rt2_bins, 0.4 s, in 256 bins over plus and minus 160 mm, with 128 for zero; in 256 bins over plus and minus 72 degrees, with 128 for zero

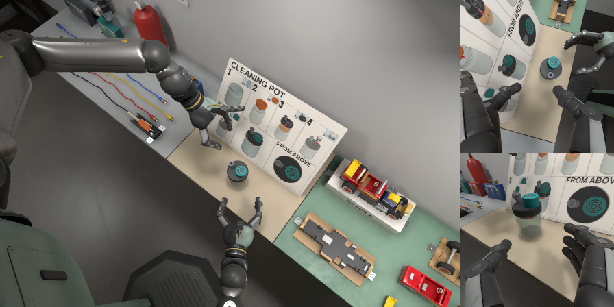R 480 111 60, 61 75 -27, 78 -63 1, 88, tips 0 -54 145, 23 52 147, 0 51 147, -23 51 147. L 530 287 199, 27 -46 -84, -86 -51 0, 52, tips 0 36 145, 23 -101 131, 0 -34 147, -23 -101 131. Camera 346 -81 999, 20 35 -92, 84 -54 -3

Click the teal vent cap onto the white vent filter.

0 124 102 137 116 137 127 77 128 128 128 128 128 128 128 128 128 128 128 128 128 131 130 126 127 128 148 128 128 128 128 128 128 128 128 128 128 128 128
